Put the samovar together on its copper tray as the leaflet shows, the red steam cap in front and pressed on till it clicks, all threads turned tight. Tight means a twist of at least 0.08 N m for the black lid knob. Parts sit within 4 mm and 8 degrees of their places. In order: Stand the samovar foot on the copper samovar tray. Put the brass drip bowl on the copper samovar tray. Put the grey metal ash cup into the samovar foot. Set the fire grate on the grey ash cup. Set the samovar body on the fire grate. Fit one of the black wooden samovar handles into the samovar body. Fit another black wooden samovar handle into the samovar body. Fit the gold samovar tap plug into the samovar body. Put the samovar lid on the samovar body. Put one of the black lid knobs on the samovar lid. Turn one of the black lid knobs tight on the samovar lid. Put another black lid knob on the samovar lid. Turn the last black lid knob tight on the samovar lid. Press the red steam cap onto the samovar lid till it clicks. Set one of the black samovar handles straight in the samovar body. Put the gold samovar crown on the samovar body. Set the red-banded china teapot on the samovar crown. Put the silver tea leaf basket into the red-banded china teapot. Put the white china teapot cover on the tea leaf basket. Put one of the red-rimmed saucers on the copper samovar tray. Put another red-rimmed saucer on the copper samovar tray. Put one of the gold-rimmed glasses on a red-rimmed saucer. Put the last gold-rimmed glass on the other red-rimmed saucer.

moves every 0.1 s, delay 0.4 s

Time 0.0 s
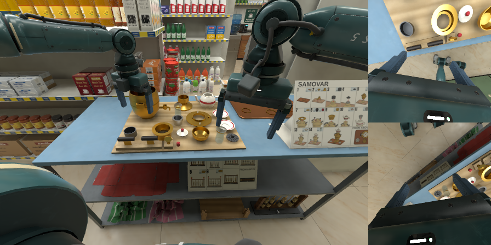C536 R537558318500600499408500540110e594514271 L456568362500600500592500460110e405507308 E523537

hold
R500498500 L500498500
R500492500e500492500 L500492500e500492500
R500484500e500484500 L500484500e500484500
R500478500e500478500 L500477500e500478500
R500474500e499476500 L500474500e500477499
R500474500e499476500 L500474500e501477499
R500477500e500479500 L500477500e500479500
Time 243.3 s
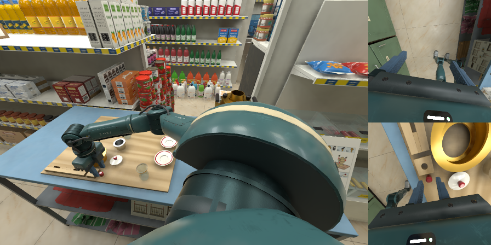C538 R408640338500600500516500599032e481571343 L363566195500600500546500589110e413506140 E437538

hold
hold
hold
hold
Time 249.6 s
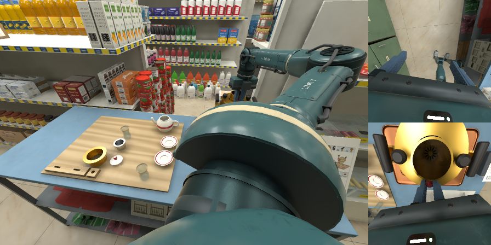C538 R567590402500600500600500510017e581527329 L363567195500600500546500589110e414506140 E437538

hold
hold
hold
hold
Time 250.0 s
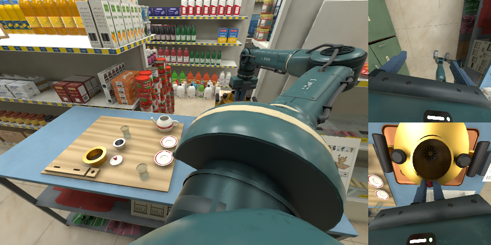C538 R567590401500600499600500510017e581526329 L363566195500600500546500589110e413506140 E437538

hold
R500500500
hold
R500500499
hold
R500500498
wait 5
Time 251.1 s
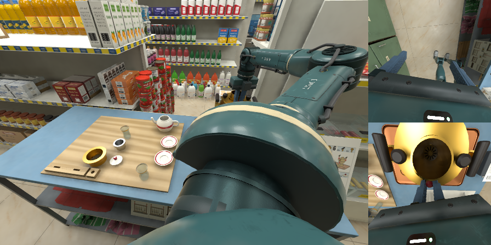C538 R567590401500600500600500510017e581526328 L363566195500600500546500589110e413506140 E437538

R500500499
R500500498
R500500497
hold
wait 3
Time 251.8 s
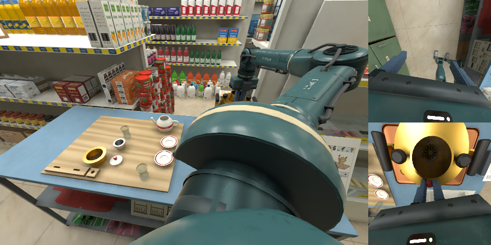C538 R567590400500600500600500510017e582526328 L363566195500600500546500589110e413506140 E437538

hold
R500500499500500500510
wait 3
R500499501
R501496501
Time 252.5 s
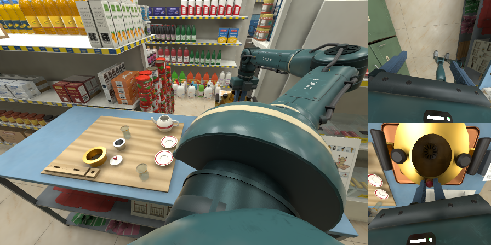C538 R567590400500600499600500510024e582526327 L363566195500600500546500589110e413506140 E437538

R501492501
R500488501
R500483500
R500478499
R498475502501494500540
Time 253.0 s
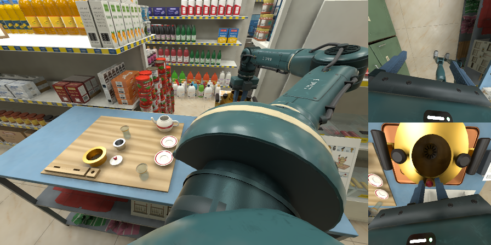C538 R567589400500600499600500510027e582526327 L363566195500600500546500589110e413506140 E437538

R494474506503482500540
R487479513505471501540
R478488522506464502540
R471497527506460503538e487515522
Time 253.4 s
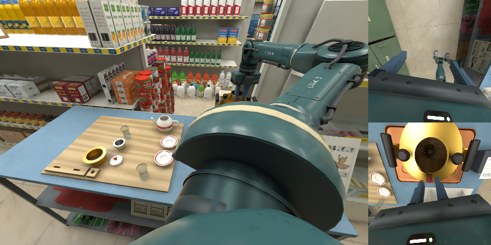C538 R567582400500600500600500510027e582524327 L363566195500600500546500589110e413506140 E437538

R468505528505460504500
R470510526504460505500
R473515523504462505500
R480518517503468505500
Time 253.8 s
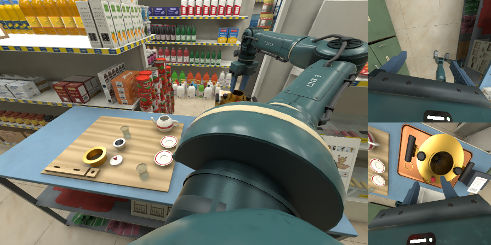C538 R562573406497600506589500546057e579524330 L363566195500600500546500589110e413506140 E437538

R486520511503473504500
R493517505502480503500
R497511502501487502500
R499506500500494501500
